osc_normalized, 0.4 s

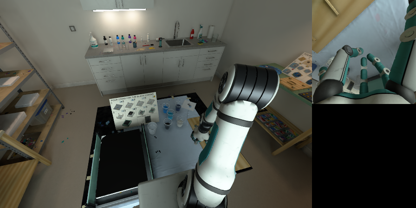R 369 -219 178, 2 -3 -100, 0 100 -3, 15, tips 0 -16 146, 113 -36 129, 10 12 147, -10 13 146, -112 -37 129. Base. Camera 21 167 961, 70 -16 -70, -23 -97 0

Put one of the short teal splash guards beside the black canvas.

[-0.041, -0.617, 0.021, 0.019, 0.009, 0.007, 0.80, 0.000, 0.000, 0.000, 0.000, 0.000, 0.000, 0.000, 0.000, 0.000, 0.000, 0.000, 0.000, 0.000, 0.000, 0.000, 0.000, 0.000, 0.000]
